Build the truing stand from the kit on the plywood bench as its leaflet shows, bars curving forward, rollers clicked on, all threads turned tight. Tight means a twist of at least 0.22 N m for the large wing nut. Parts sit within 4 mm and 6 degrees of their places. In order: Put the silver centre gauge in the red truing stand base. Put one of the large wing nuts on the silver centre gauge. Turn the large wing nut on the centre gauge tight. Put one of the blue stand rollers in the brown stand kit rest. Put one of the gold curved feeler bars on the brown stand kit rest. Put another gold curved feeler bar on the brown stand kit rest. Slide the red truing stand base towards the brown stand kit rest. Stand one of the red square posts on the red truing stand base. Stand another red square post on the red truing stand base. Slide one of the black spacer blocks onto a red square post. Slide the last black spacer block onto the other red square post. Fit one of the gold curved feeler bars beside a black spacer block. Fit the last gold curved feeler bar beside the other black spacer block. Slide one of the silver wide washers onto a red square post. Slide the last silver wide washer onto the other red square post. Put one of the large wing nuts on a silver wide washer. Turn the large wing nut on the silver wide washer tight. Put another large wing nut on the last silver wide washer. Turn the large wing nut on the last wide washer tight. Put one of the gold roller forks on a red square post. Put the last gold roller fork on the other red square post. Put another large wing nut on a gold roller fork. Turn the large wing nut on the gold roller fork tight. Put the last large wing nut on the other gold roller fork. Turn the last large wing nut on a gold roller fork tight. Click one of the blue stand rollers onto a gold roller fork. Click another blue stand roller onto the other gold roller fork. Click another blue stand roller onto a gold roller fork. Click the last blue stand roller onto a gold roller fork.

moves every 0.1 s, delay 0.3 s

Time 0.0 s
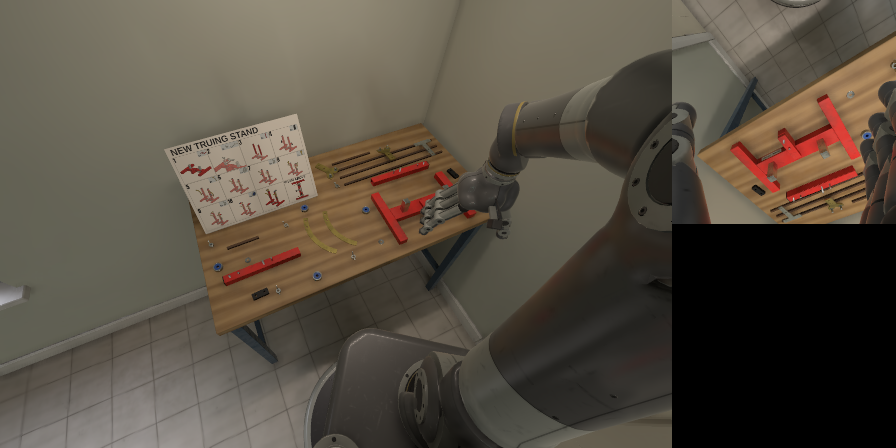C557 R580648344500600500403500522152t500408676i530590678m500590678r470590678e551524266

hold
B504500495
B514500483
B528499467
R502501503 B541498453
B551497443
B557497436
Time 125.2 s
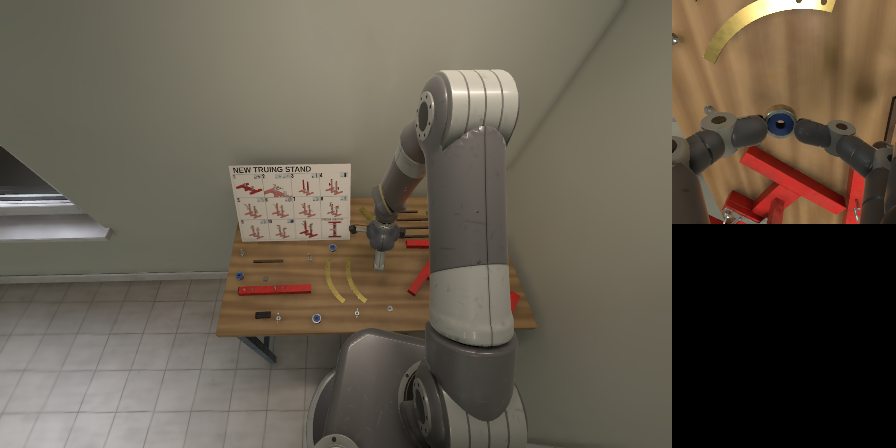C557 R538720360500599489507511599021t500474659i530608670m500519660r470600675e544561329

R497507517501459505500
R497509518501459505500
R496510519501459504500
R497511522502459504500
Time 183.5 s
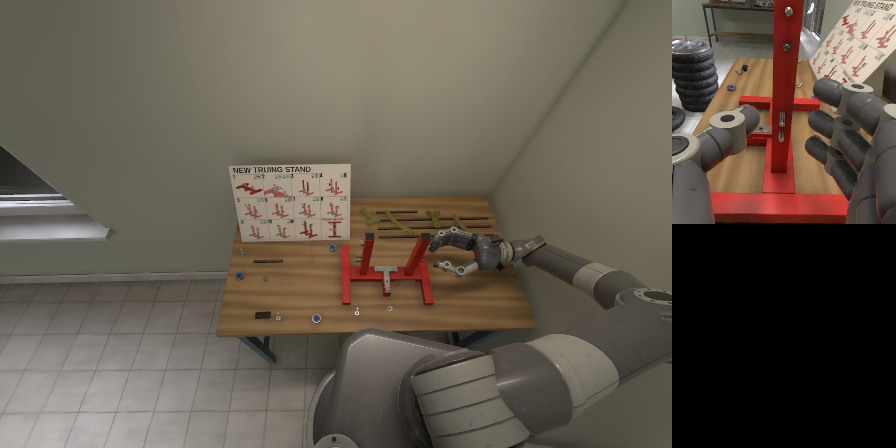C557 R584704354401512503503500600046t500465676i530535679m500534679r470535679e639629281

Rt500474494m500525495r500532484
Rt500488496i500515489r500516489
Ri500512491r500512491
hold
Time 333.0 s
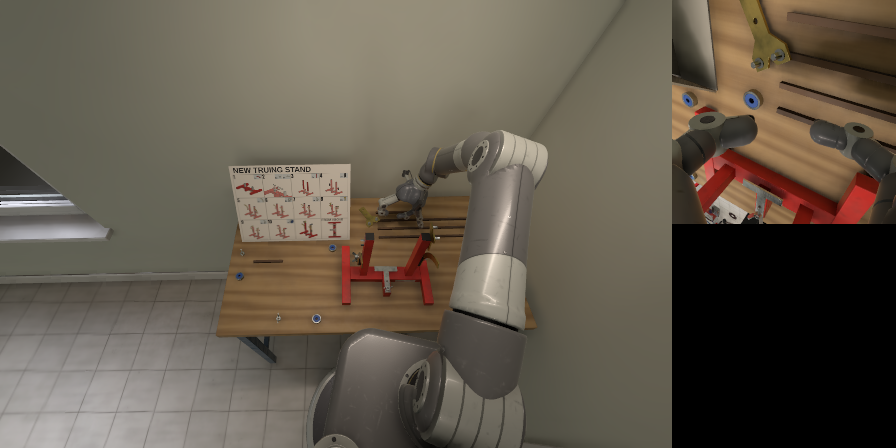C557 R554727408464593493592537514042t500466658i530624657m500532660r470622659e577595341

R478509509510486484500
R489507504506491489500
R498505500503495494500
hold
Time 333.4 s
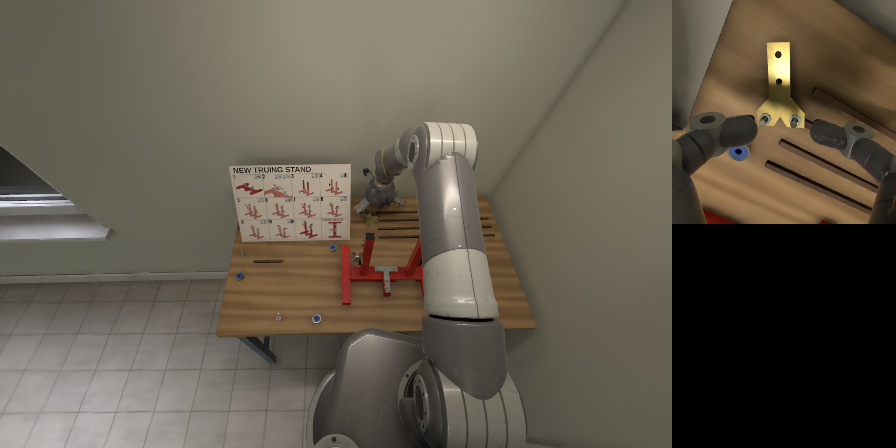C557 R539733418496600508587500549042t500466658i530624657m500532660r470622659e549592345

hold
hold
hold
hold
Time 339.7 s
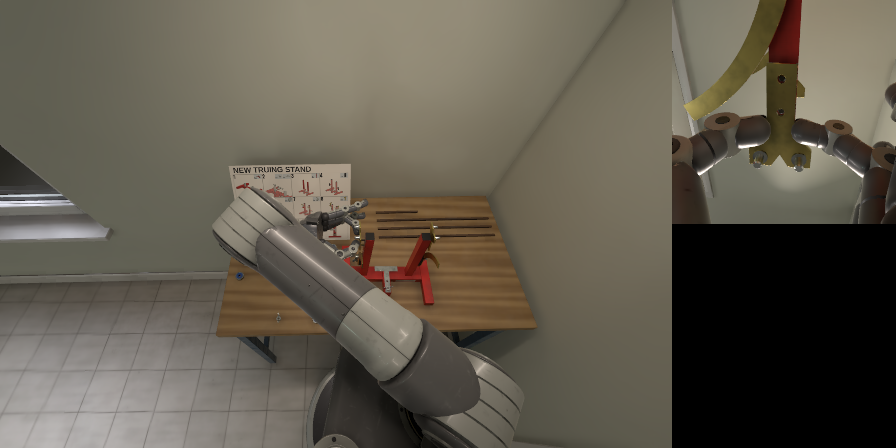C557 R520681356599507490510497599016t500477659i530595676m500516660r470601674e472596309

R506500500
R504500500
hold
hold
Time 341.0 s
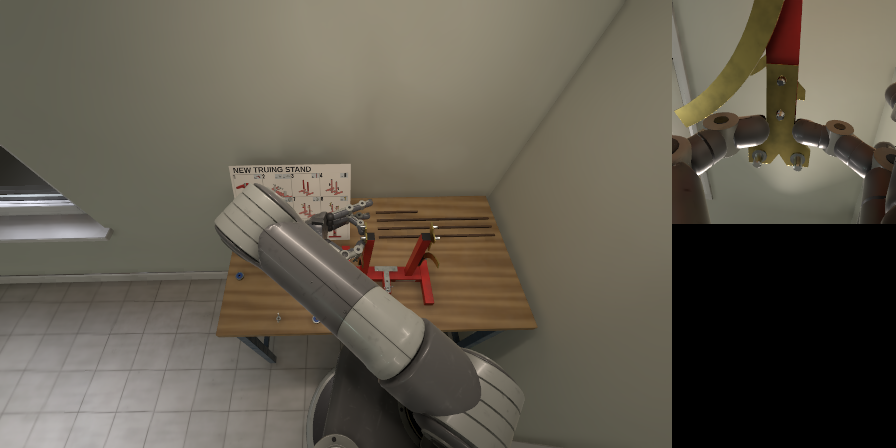C557 R523681355599507490511497599019t500475659i530595676m500518660r470602674e473595310

R484499501t500501500i500515489
R489500501i500511491r500508494
R494500500r500505496
Rr500505495
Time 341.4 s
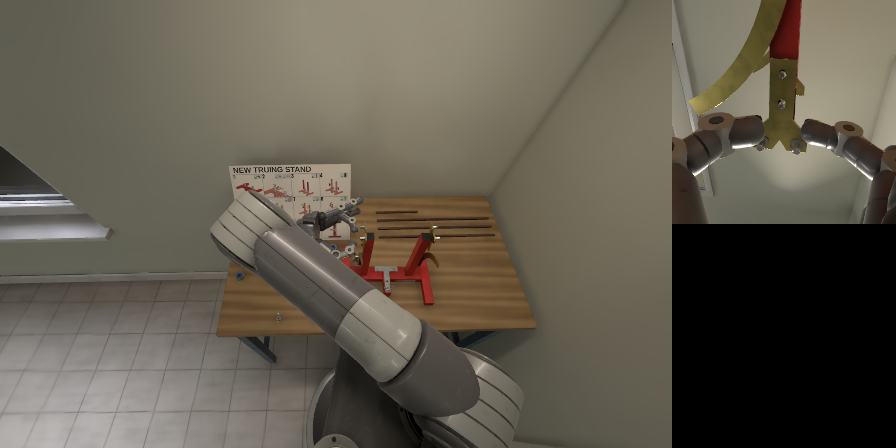C557 R516681356599507490510497599028t500472658i530613666m500524660r470612668e471597308

Ri500502498
Rr500504496
Rr500503497
R498500500498500501500t500496500m500504500r500503497
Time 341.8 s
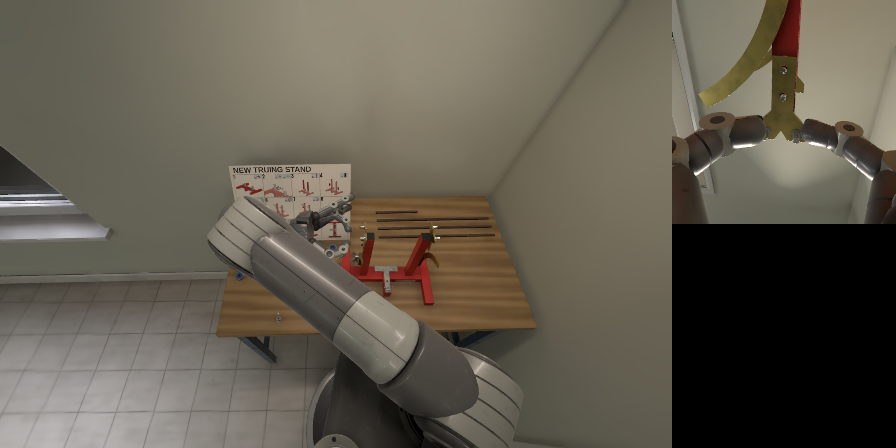C557 R513681356599507490511497599028t500473658i530623658m500524660r470621660e470598307

R488499498490501506500
R478499495482501512500t500497500r500503497
R470502487475500520500r500506494
R465506478471498526500
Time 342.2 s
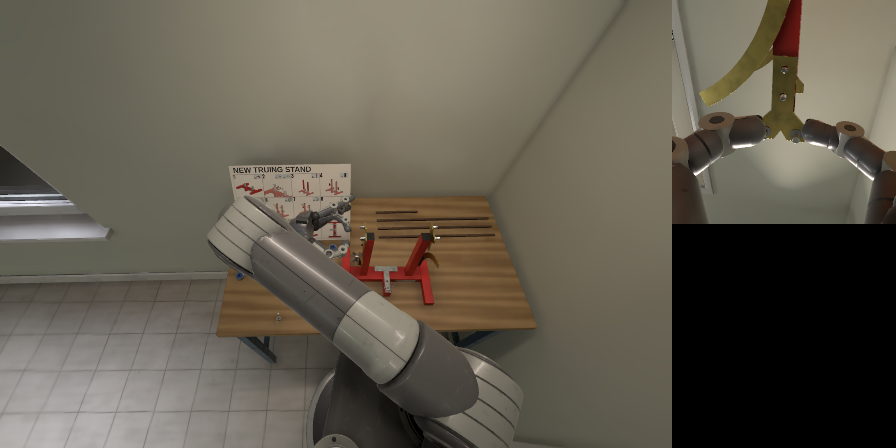C557 R512681356599508489511501599031t500472658i530624657m500526660r470619662e470598307

R464511472471495530500e523461507
R466517469473492532500e528461509
R466522469477489534500
R466527469480486535500
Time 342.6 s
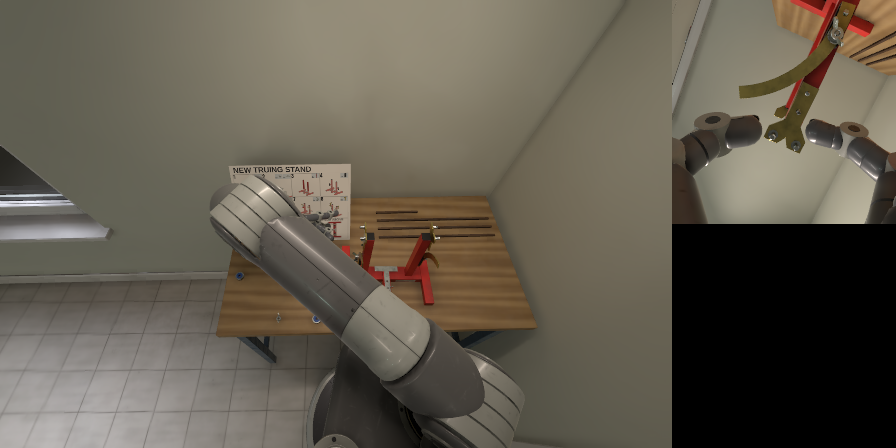C557 R498683349592534483501541591035t500470658i530624657m500528660r470618662e474588308

R466531469484483535500
R467535470487481535500
R467539472490479534500e530484513
R468542473493478532500e525493515
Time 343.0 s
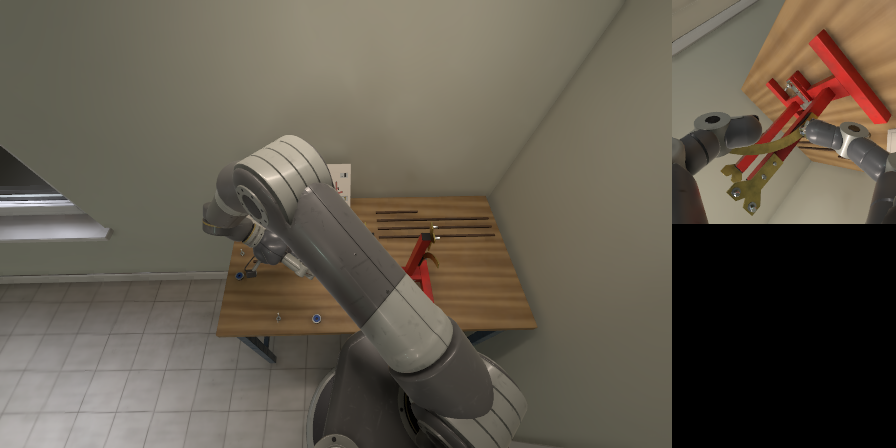C557 R482695335570569482458560568035t500470658i530624657m500528660r470619662e486573311

R469544475496476530500
R470547477499473529500
R475545480501473525500
R481540484502475521500
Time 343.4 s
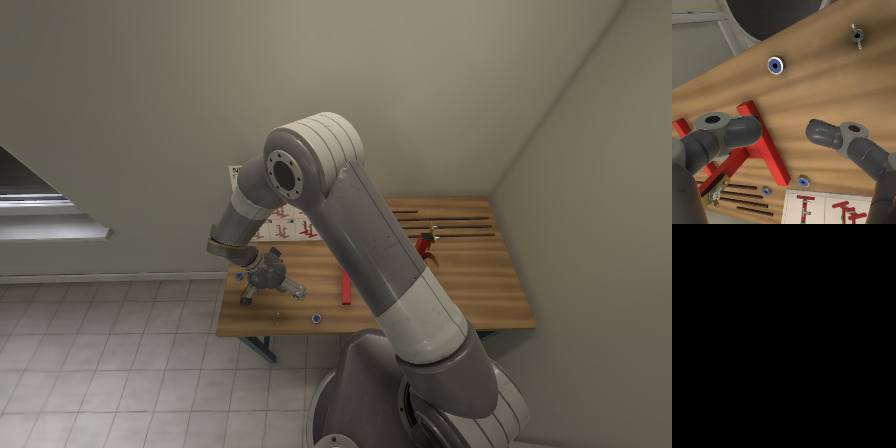C557 R467713324536593489416538539035t500470658i530624657m500528660r470619662e496567315

R489529490502480515500
R496518494502486510500
R500509497501492506500
hold
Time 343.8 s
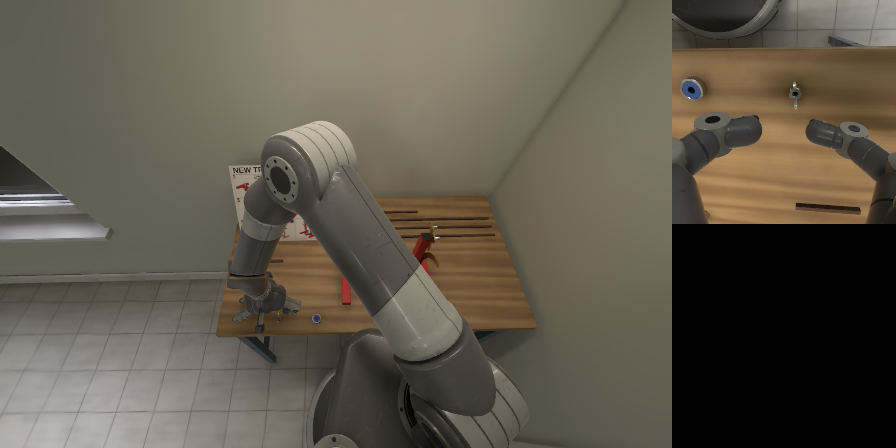C557 R456731317507600498400507502035t500470658i530624657m500528660r470619662e494572317

R501501501
hold
hold
hold
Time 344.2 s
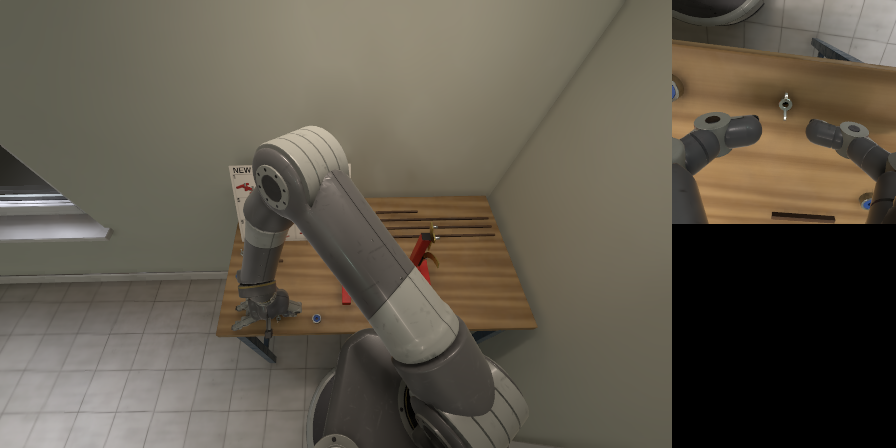C557 R455734316500600500400500492035t500470658i530624657m500528660r470619662e491573316

R500512500501499500500t500506500m500495500
R499523500
R498524499500499499500m500495500
R498518500t500503500m500495500
R501512501t500502500m500495500
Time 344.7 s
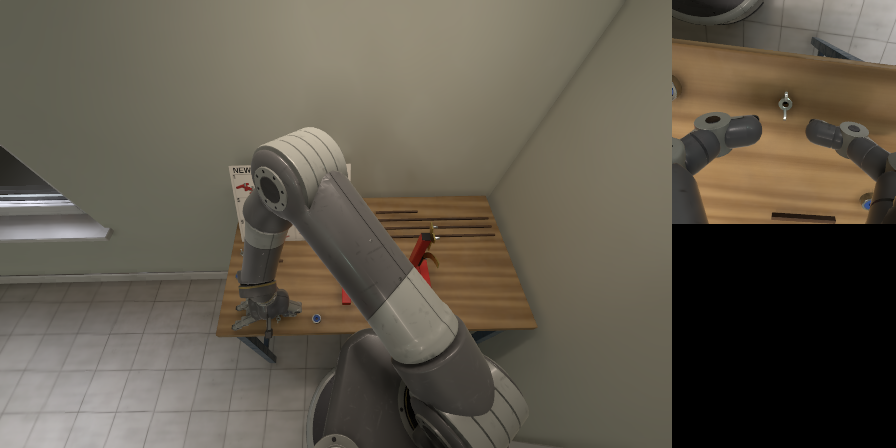C557 R455736316500600500400500491033t500471658i530624657m500527660r470619662e489574315

R501506500t500502500m500495500
R500502499t500503500m500495500
Rt500504500m500495500
R500500500t500504500m500495500
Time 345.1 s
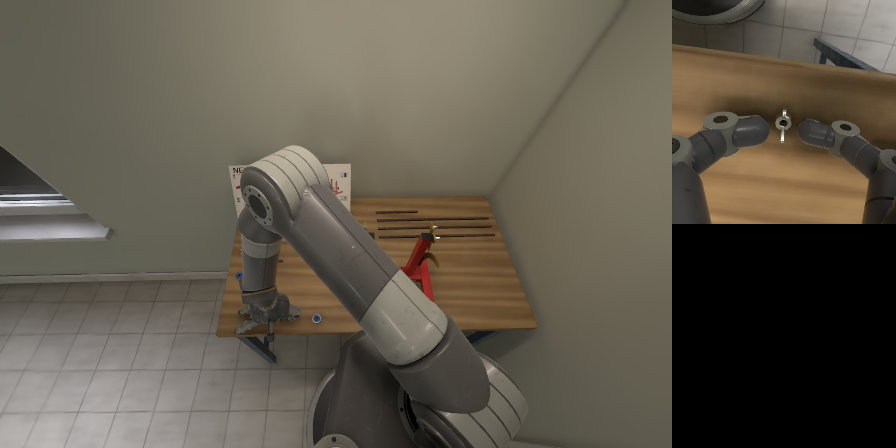C557 R455745316501600500400501491022t500476658i530624657m500521660r470619662e485582316

Rt500504499m500495500
Rt500504499m500495500
Rt500504500m500501500
Rt500499500m500499500
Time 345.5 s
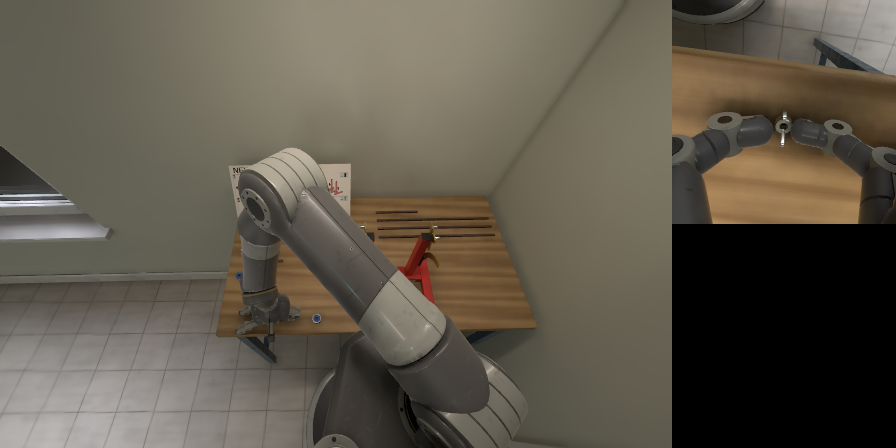C557 R455746316501600500400501491013t500479658i530624657m500515660r470619662e484582315

Rt500501499i500499501m500496498r500505496
Rt500502498i500496504m500494497r500502498
Ri500494505r500499501
Rt500504498i500492506m500494497r500496503
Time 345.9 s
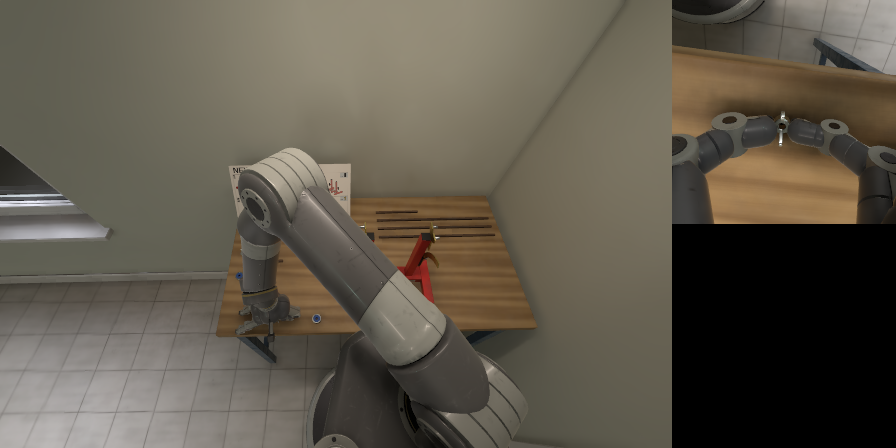C557 R455746316501600500400501491008t500482658i530624657m500513660r470619662e484582315

R500499500i500492506m500493497r500496503
R500497500t500505497i500492506m500492496r500495504
R500493500i500492505r500492505
R502488501500501500500i500492505m500491496r500493505
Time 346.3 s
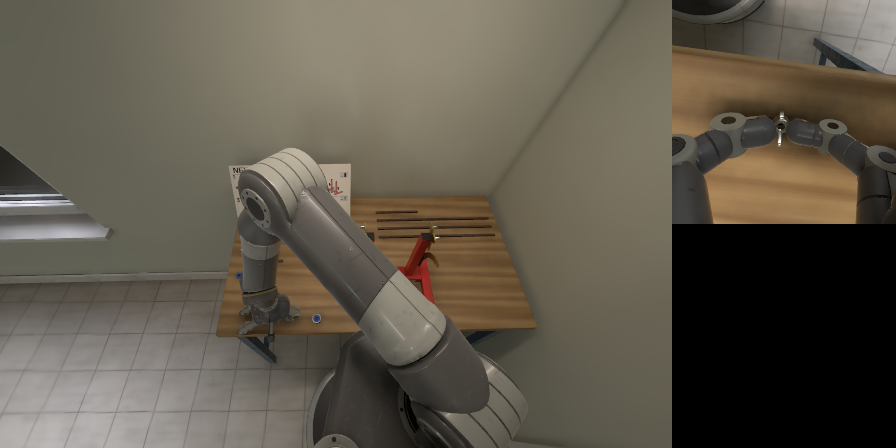C557 R455746316501600500400501491007t500481658i530617663m500512660r470616664e484582315

R508479505500507496500i500492505r500495504
R517471511500513490500i500492505r500494504
R528463519500516485500i500492504r500498501
R537459525500518481500i500491504r500501499
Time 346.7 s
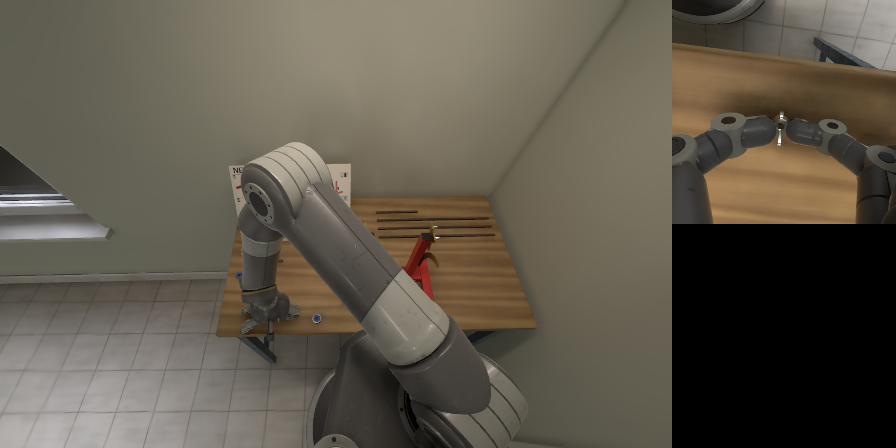C557 R456741316501600500400501493007t500481658i530608669m500512660r470609669e486579316

R541458529501517476500
R541460530502516472500
R538462530504515469500
R537463529506513467500
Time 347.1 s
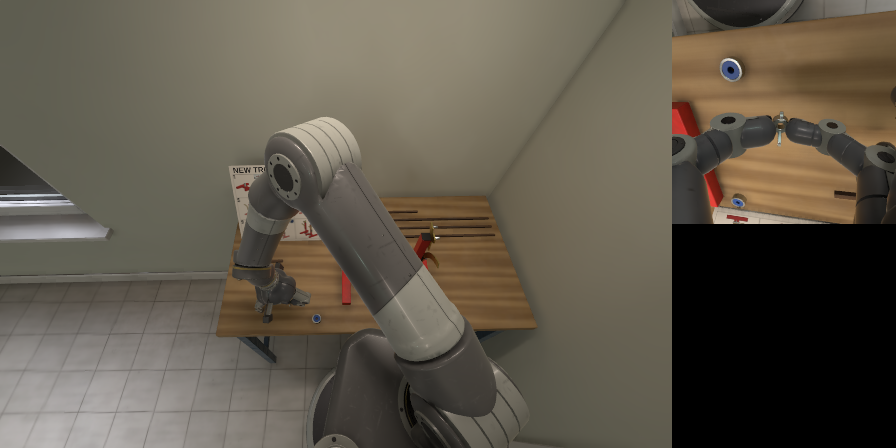C557 R469725325525597498405524517007t500481658i530597675m500511661r470602674e495571318

R536464529508511465500
R536465529509509463500
R537465530511508461500
R540464531513506460500
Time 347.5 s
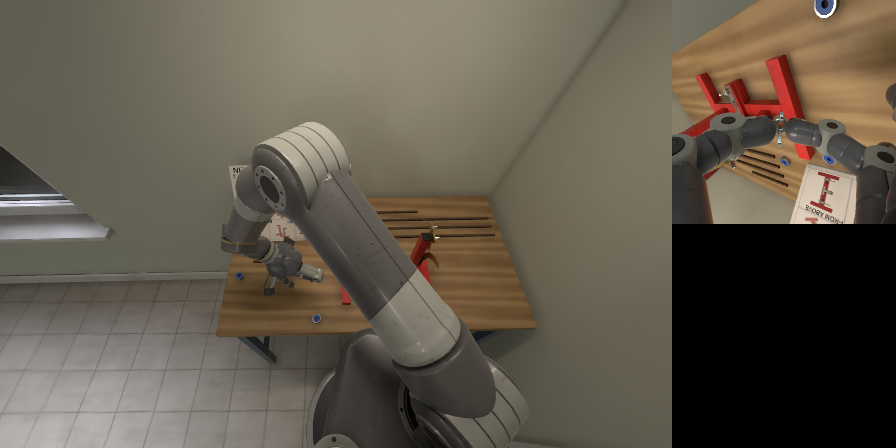C557 R487708338563577495430560538007t500481658i530595675m500511661r470603673e491571315

R539466528514503463500
R536470523515501468500
R530479516513500475500
R524488509510499482500
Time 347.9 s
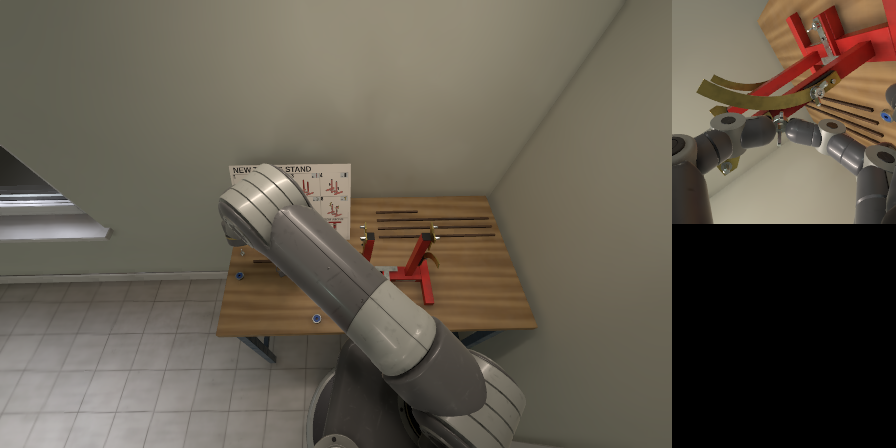C557 R505691351594534494475579556007t500481658i530595675m500511661r470603673e478586310

R515494505507498488500
R507498502
R502500500501499498500
R501500500
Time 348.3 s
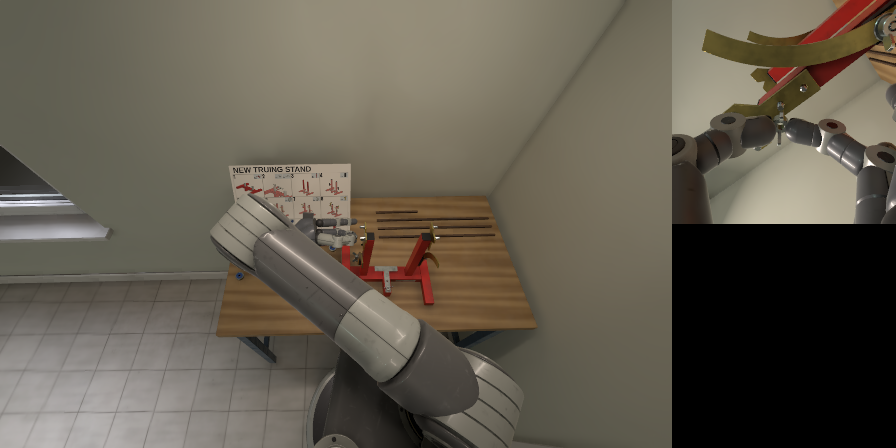C557 R517683357600503496500572569007t500481658i530595675m500511661r470603673e471598308

hold
hold
hold
R501502498500499500500
R501504495
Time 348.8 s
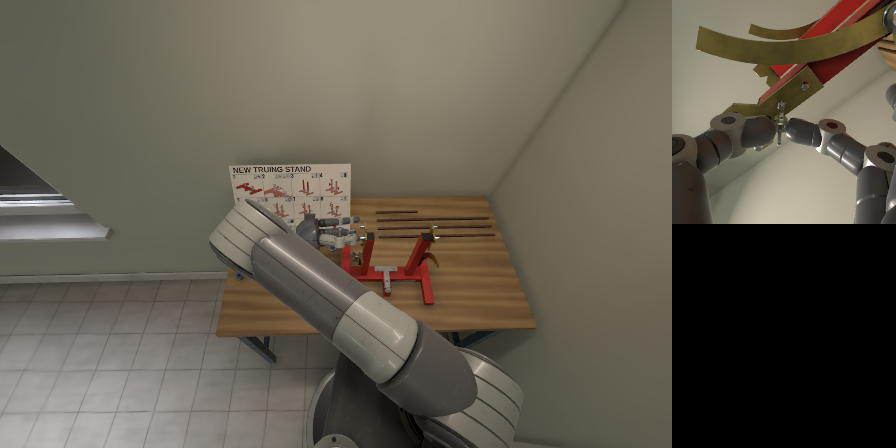C557 R518682357600500498502571571007t500481658i530595675m500511661r470603673e470601307

R501505495500499500500
R501504496500499501500
R501502498
R502501499
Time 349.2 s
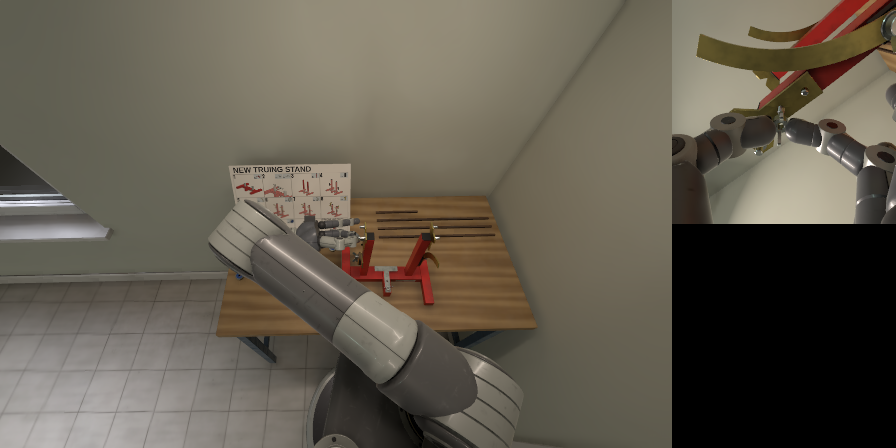C557 R518684356600500499501571571007t500481658i530595675m500511661r470603673e469601307

R503500499e503497503
R503500499e503497503
R505500500e502498502
R505500500e501499501
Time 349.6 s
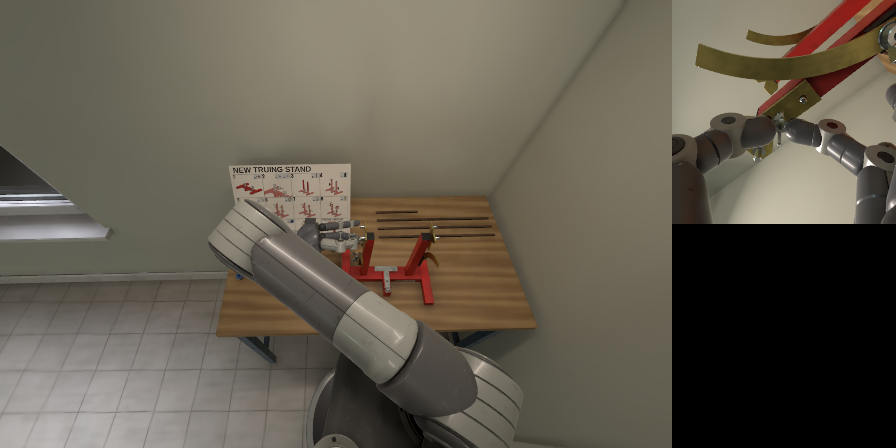C557 R519685355600500499500571571007t500481658i530595675m500511661r470603673e469601307

Re501499501
R502500500
hold
R501500500
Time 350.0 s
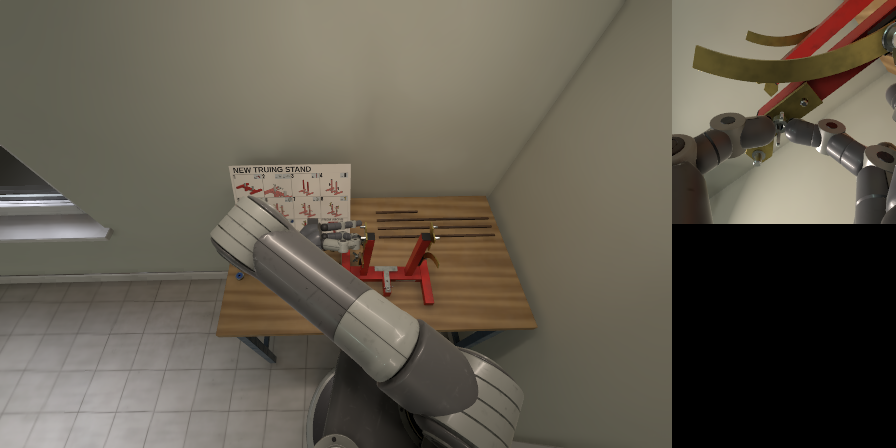C557 R520685355600500499500571571007t500481658i530595675m500511660r470603673e470600308

Rt500504498m500494496r500504498
R500500500t500501499m500498499r500501499
Rt500499500m500501500r500499500
R499500500t500498500m500502500r500499501
Rt500496500m500504500r500496502
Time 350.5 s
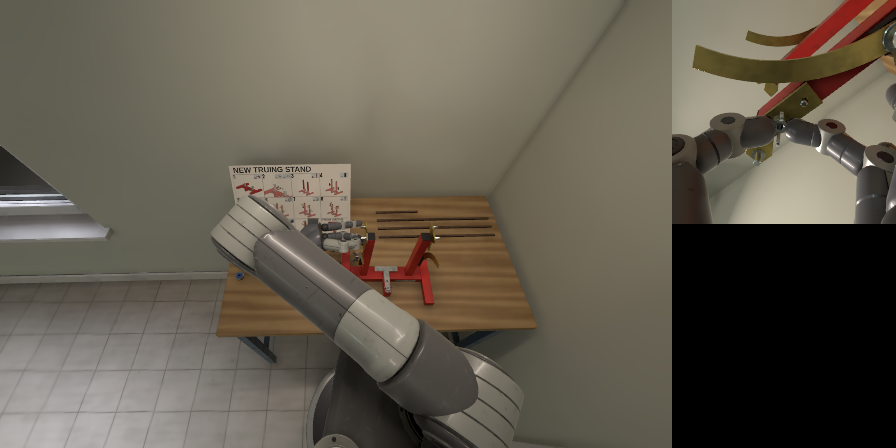C557 R520685355600501499500571571007t500481658i530595675m500511660r470604673e471600308

R498500500t500495500m500505500
R495500500i500513493m500508500r500511493
R489500500t500499500i500520489r500516490
R483500500r500518487
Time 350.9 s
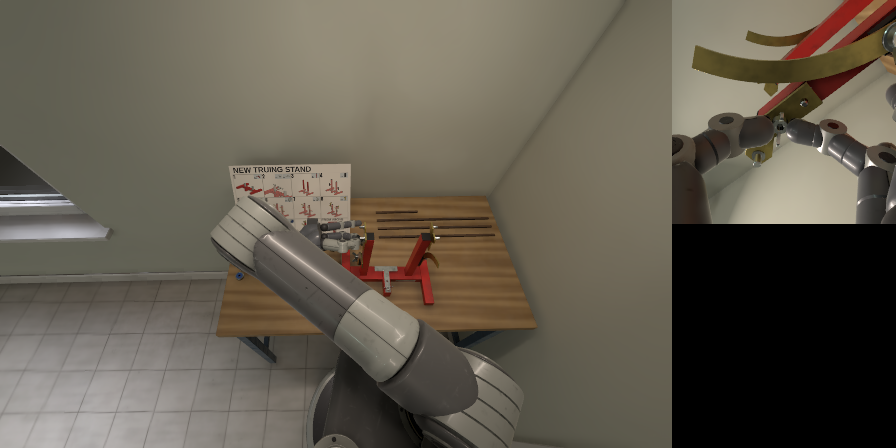C557 R520685355600501499500571571010t500479658i530595675m500513660r470603673e470600308

R481500500t500501500i500516489r500512491
R483500500i500511492r500509492
R488500500i500508493r500507494
R494500499r500504496
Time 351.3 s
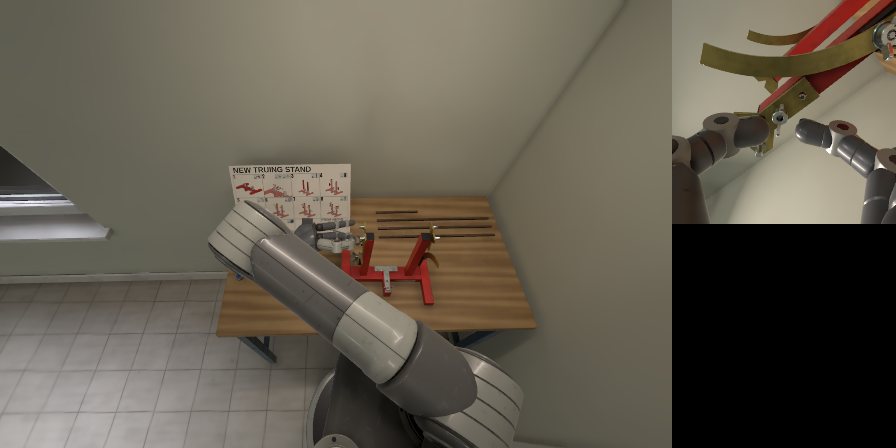C557 R515685355600501499500571571021t500476658i530612666m500520660r470615666e469601307

Ri500501499r500502498
R500499500i500503497
Ri500503497
R500500500i500505496
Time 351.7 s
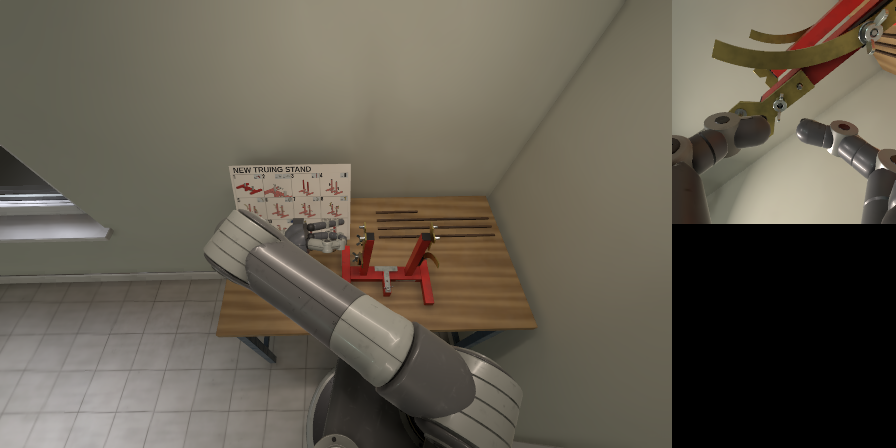C557 R510685355600501499500571571021t500477658i530621660m500521660r470624657e467604305

Rt500504506m500494502r500505495
Rt500507507
Rt500508506m500494502
Rt500511503m500494502r500505496
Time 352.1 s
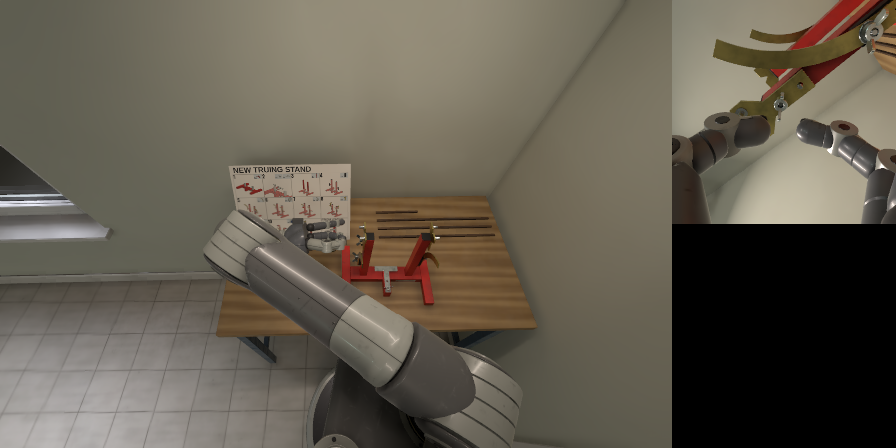C557 R509685355600501499500571571020t500477658i530621660m500521660r470621661e467604305

Rt500511501m500494502
Rm500494502
Rt500505500m500494501
Rt500502501m500494501
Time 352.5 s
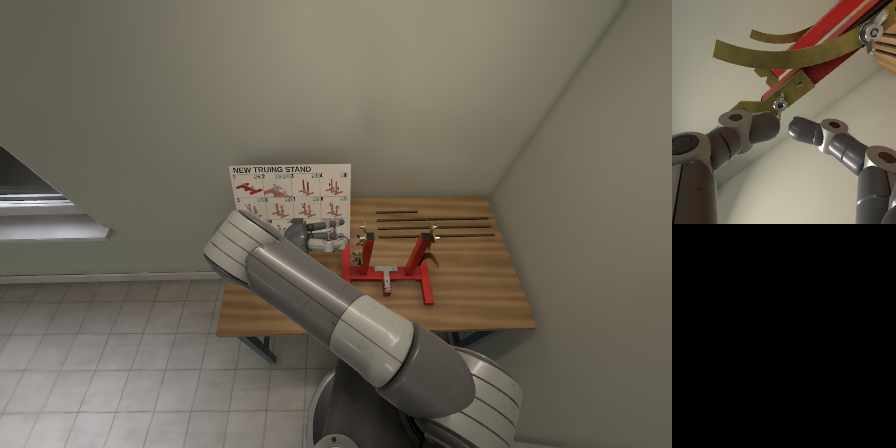C557 R509685355600501499500571571004t500486666i530623658m500513664r470623659e467604305

Rm500493501
Rt500502500m500494501
Rt500502500m500496502
Rm500498502
Rt500502500m500499502
R501500500t500500502m500500503
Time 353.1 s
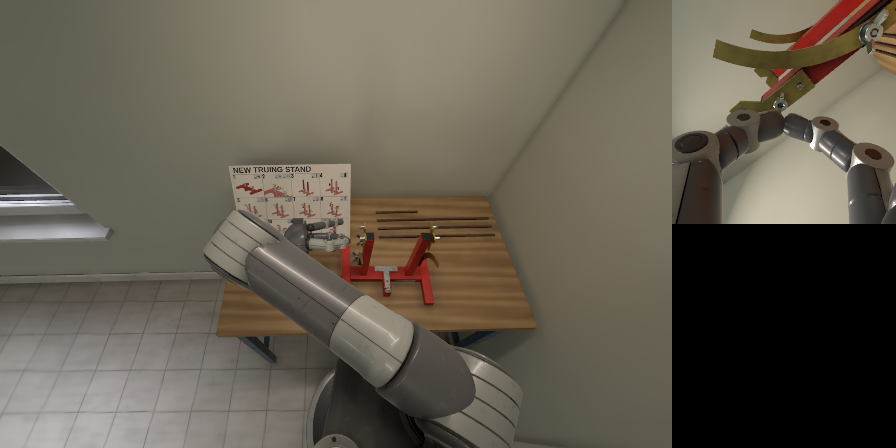C557 R509685355600501499500571571000t500489669i530623658m500508669r470626656e467604305

R505499499t500498504m500501503
R511498499500500499500t500496504m500501503
R515498499t500496504m500503503
R516499500503500500500m500504503
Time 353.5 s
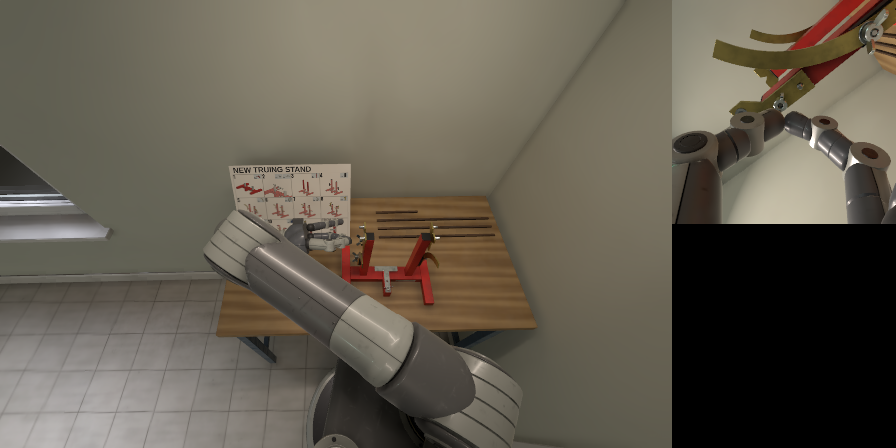C557 R510685355600500499500571571000t500488671i530623658m500510673r470626656e467604305

R511500500521500500500e491503487
R504500500540500500500e480513472
R499499499549500500500m500501501e484511476
R499499500550500500500
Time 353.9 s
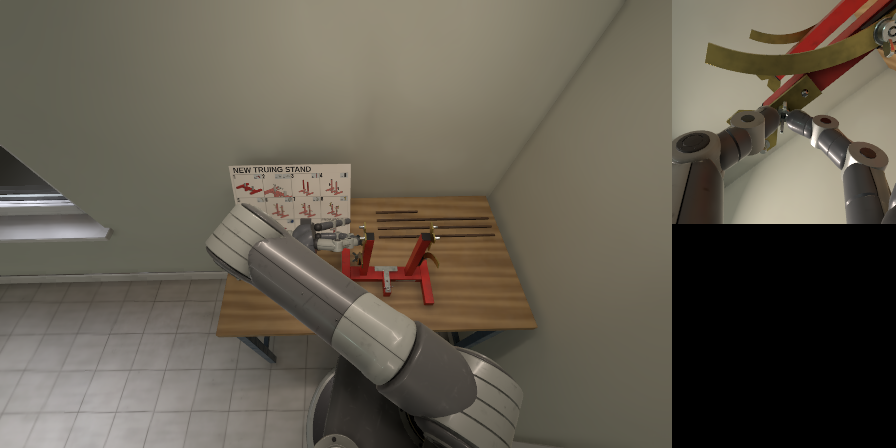C557 R516684355600500499501566575006t500484676i530623658m500513677r470626656e468602306

R501500501550500500500
R501500500550499500500m500500501
R500500499551499500500t500500499
R500500500552500500500t500501499m500498500
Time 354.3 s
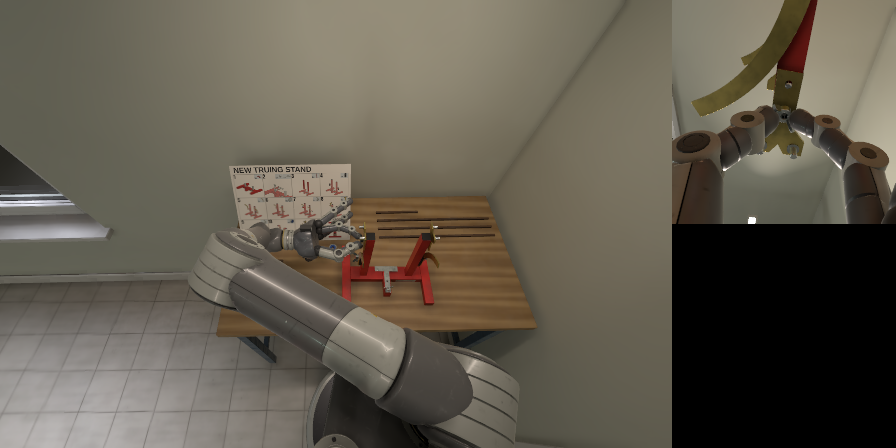C557 R516684355600499498502499600008t500483676i530623658m500515678r470626656e462607297

R501500500551500500500t500501498m500497499
R501500500551500500500t500502498m500496498
R500500500552499500500t500503499m500496498
R500500500552499500500
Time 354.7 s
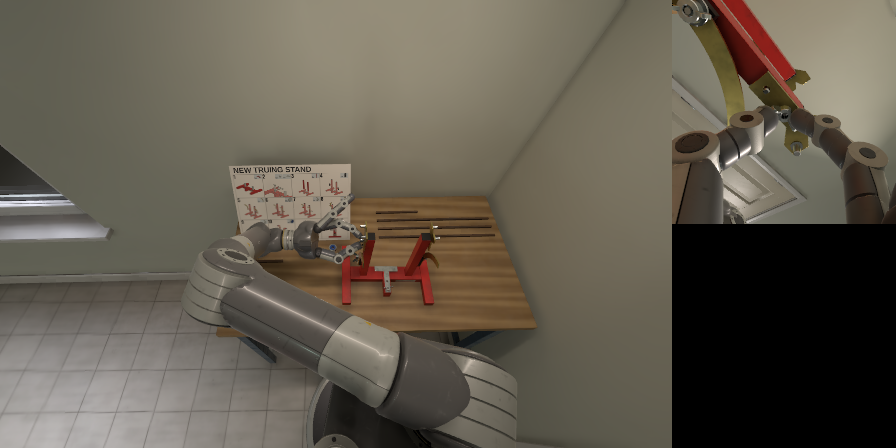C557 R516684355600500498501428570009t500483676i530623658m500515679r470626656e459610291

R501500499553500500500
R501500499555500500500
R500500500555500499500
R500500500539500499500
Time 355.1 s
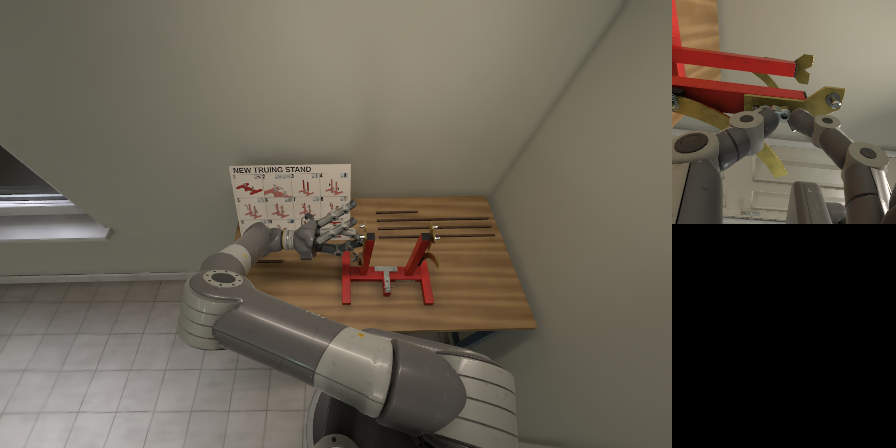C557 R516684355600500499500400497008t500483675i530623658m500515678r470626656e456616285

R500500500516500500500
hold
R501500500
hold
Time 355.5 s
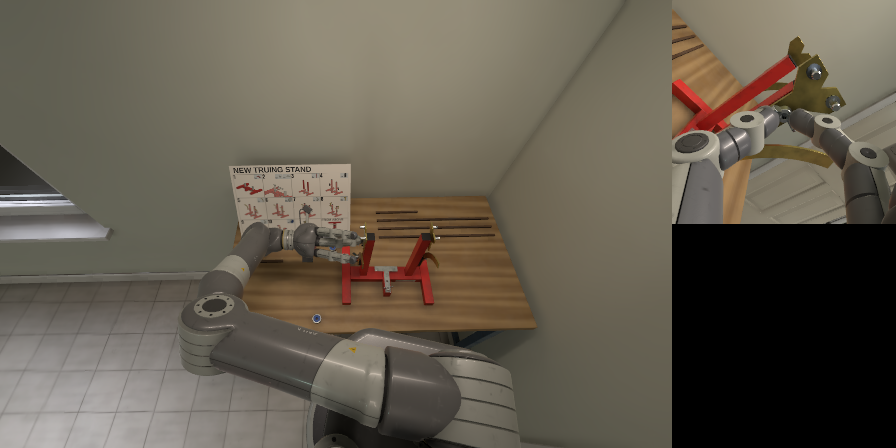C557 R516684355600500498499423436008t500483675i530623658m500515678r470626656e453625277

R498500500483500500500
R494500500461500500500
R492500501450500501500t500500501m500500501
R492500500448500501500t500499501m500502501
R493500500448500500500
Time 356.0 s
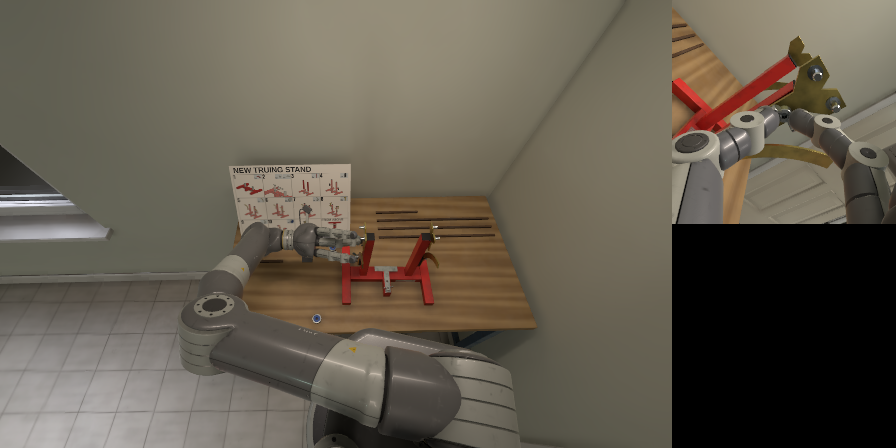C557 R516684355600500498499417444007t500484675i530623658m500514678r470626656e454624278

R495500500449500500500
R497500500449500500500
R499500500449500501500
R500500500449501500500
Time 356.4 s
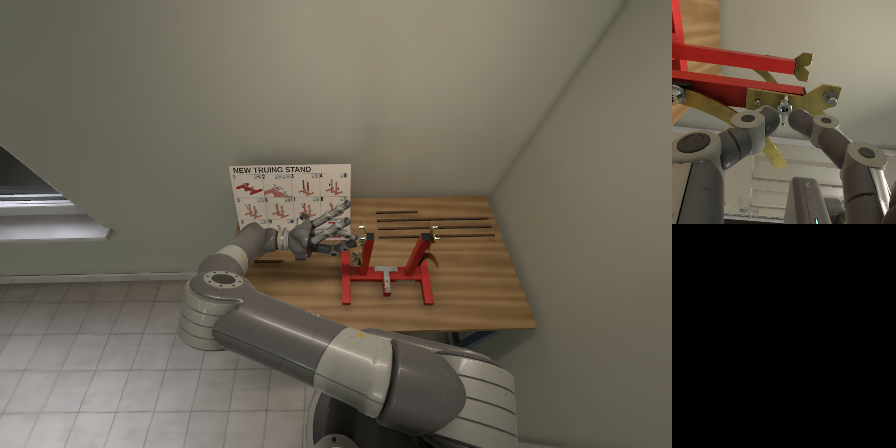C557 R512684355600500499500402518007t500484676i530623658m500514678r470626656e456616285

R501500500449501500500
R501500500449501500500e509490516
R500499500450500500500
R500500500451500500500
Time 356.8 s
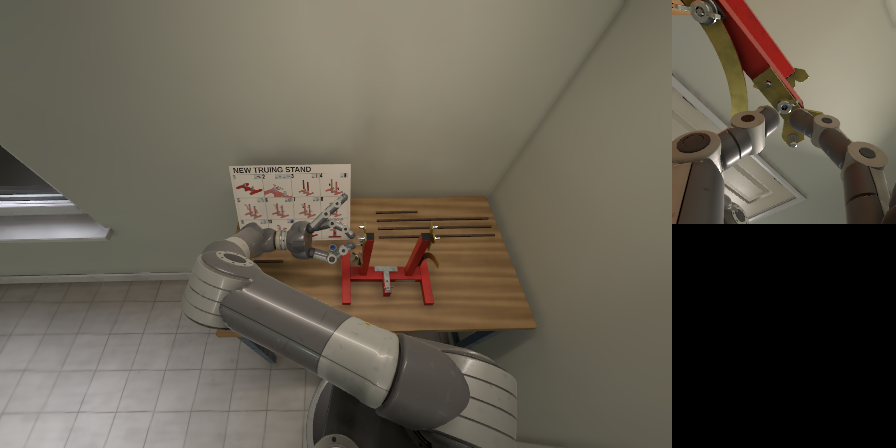C557 R511684355600500499500444583008t500484676i530623658m500515678r470626656e459611292

R500500500452500500500
R501500500452501500500
R503500499450501500500
R505500500451500500500
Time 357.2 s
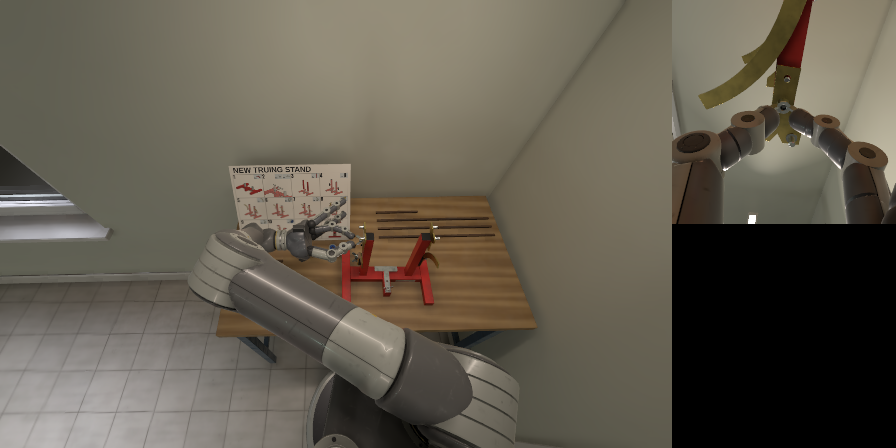C557 R511684355600500499501518598008t500484676i530623658m500515678r470626656e462607297

R509500500467500501500
R514500500
R511500500515500500500e495503493
R505500500537500499500e490508485
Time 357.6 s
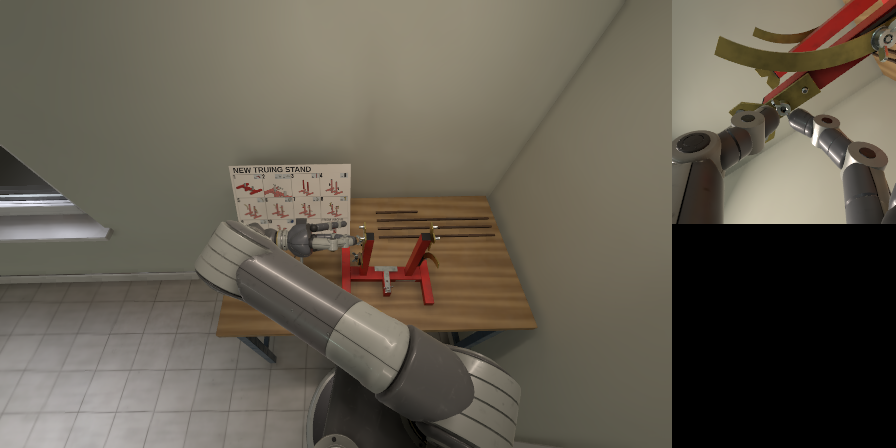C557 R512684355600500499501580560008t500484676i530623658m500515678r470626656e464605301

R500500499547500500500t500501499
R500500500550500500500t500502499
R501501500550500500500t500503498
R501501500551500500500t500503498
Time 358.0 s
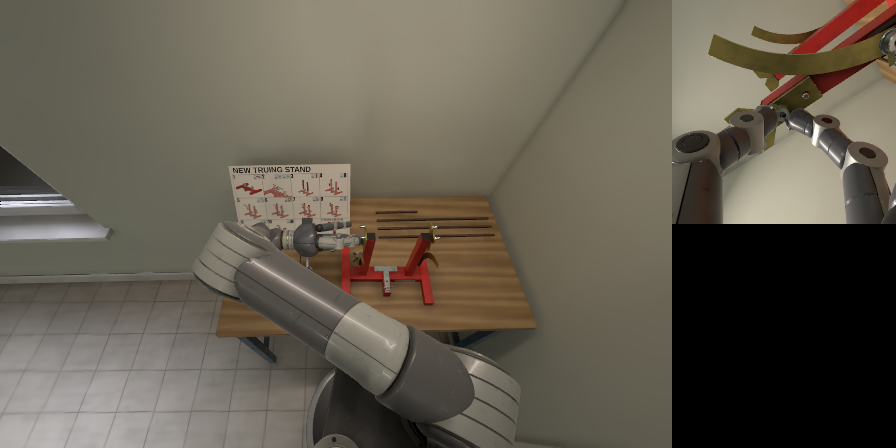C557 R516684355600499499501570571009t500482676i530623658m500515678r470626656e463605299

R500500500552500500500
R500500500552499500500t500502500m500499499
R501500500552499500500m500498499
R501500500551500500500t500501501m500497498
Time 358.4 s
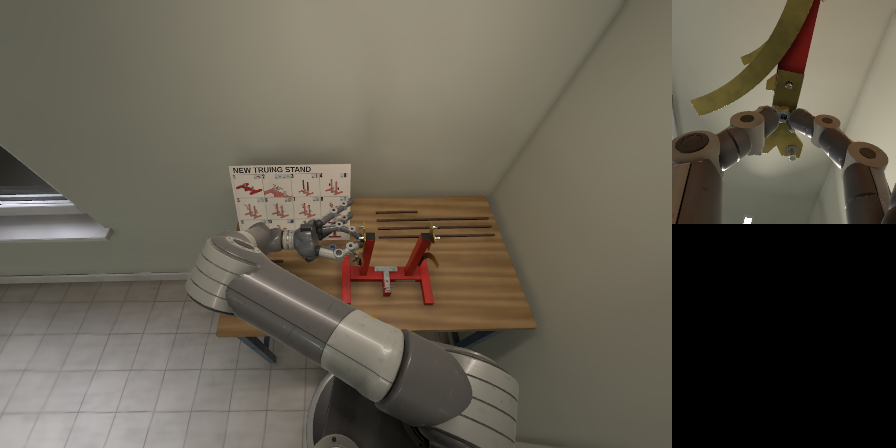C557 R516684355600499499501501600008t500484675i530623658m500515678r470626656e461608295

R500500500551500500500t500500502m500496498
R500500500552500500500m500495498
R500500500553500500500
R501500499554500499500
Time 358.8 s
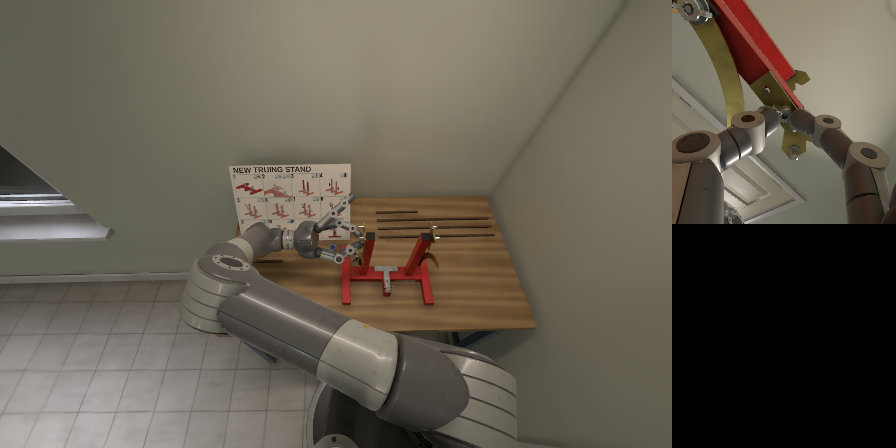C557 R516684355600500499501429571008t500484676i530623658m500516678r470626656e457612289

R501500499554500499500
R501500500554500500500
R500500500549499500500
R500500500528500499500
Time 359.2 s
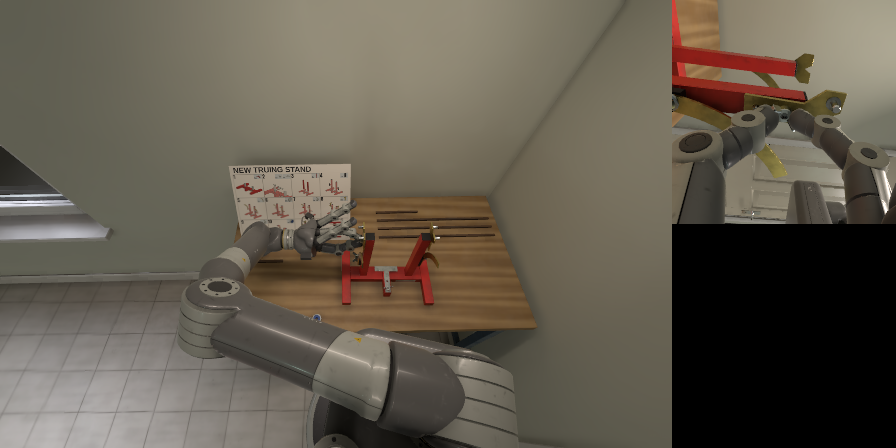C557 R516684355600500498500400497008t500483677i530623658m500515678r470626656e454620281

R500500500508500500500
hold
hold
R497500499477500500500
